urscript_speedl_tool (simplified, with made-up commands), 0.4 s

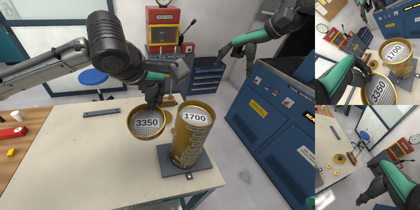R 275 214 440, 1 100 -1, -64 1 77, 96, tips 15 -12 123, 24 105 124, 6 106 125, -10 40 66, -21 39 60. L -4 254 278, 1 100 0, -45 1 -89, 0, tips 15 -39 124, 23 -52 125, 6 -52 125, -10 -43 56, -22 -42 51. Base. Camera 1322, 1 67 74, 100 -2 0

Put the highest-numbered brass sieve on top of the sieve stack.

right: speedl(in_tool([0.000, 0.000, 0.000, 0.00, 0.00, 0.00]), a=5)
right: rq_move(0)
right: set_thumb([0.000, 0.000, 0.000])
right: set_index([0.000, 0.000, 0.000])
right: set_middle([0.000, 0.000, 0.000])
right: set_ring([0.000, 0.000, 0.000])
right: set_little([0.000, 0.000, 0.000])
left: speedl(in_tool([0.124, -0.080, -0.148, 0.00, 0.00, 0.19]), a=5)
left: rq_move(255)
left: set_thumb([0.000, 0.000, 0.000])
left: set_index([0.000, 0.000, 0.000])
left: set_middle([0.000, 0.000, 0.000])
left: set_ring([0.000, 0.000, 0.000])
left: set_little([0.000, 0.000, 0.000])
set_base([0.000, 0.000, 0.000])
